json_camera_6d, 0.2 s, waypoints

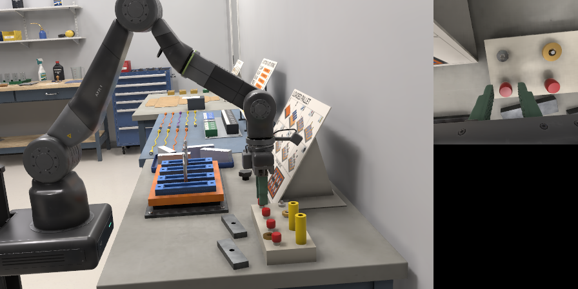R 112 129 1144, 5 97 23, 4 23 -97, 36. Base. Camera 454, -6 -97 -23
{"arm": {"position": [0.112, 0.129, 1.144], "rotation": [0.998, -0.058, 0.029, 0.041, 0.230, -0.972], "gripper": 0.036}, "base": [0.000, 0.000, 0.000]}

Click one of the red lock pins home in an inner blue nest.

{"arm": {"position": [0.112, 0.137, 1.146], "rotation": [0.998, -0.059, 0.028, 0.041, 0.230, -0.972], "gripper": 0.036}, "base": [0.000, 0.000, 0.000]}
